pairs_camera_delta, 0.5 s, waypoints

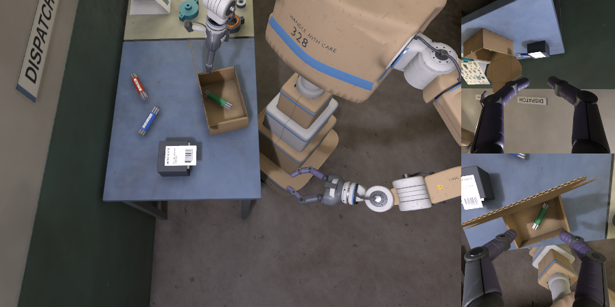R -62 -306 955, -15 31 94, 16 -93 34, 67, tips 0 -42 146, 0 42 147. L 187 86 886, -83 -13 55, -34 89 -30, 28, tips 0 23 146, 0 -22 146. Base. Camera 1101, -3 -32 -95

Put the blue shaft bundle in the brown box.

R: position x=-68 y=+12 z=-47 rotation rx=-1.5 ry=-7.7 rz=-20.6 grip=+1 thumb thumb_x=+0 thumb_y=+0 thumb_z=+0 index index_x=+0 index_y=+0 index_z=-1 | L: position x=-1 y=+0 z=+0 rotation rx=-0.4 ry=-0.1 rz=+0.1 grip=+1 thumb thumb_x=+0 thumb_y=+0 thumb_z=+0 index index_x=+0 index_y=+0 index_z=+0 | base forward=+0 left=+0 turn_left=+0.0
